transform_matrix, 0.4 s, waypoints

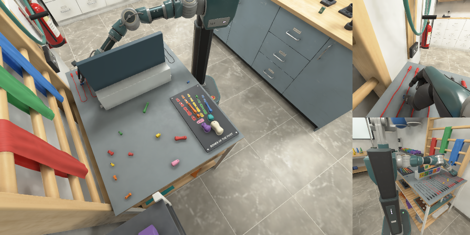R 203 -919 837, 25 -54 -80, -90 -43 1, 12, tips 15 27 124, 15 66 126, 7 43 74, -10 40 66, -22 39 59. Base. Camera 1076 -414 1692, -48 7 -88, 18 98 -2
matrix: 0.353 -0.902 0.250 0.203 -0.723 -0.433 -0.539 -0.919 0.594 0.009 -0.804 0.837; gripper: 0.012; thumb: 0.015 0.027 0.124; index: 0.015 0.066 0.126; middle: 0.007 0.043 0.074; ring: -0.010 0.040 0.066; little: -0.022 0.039 0.059
base: 0.000 0.000 0.000

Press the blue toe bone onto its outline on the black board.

matrix: 0.353 -0.902 0.250 0.203 -0.723 -0.433 -0.539 -0.917 0.594 0.009 -0.804 0.838; middle: 0.007 0.043 0.073; little: -0.021 0.039 0.060
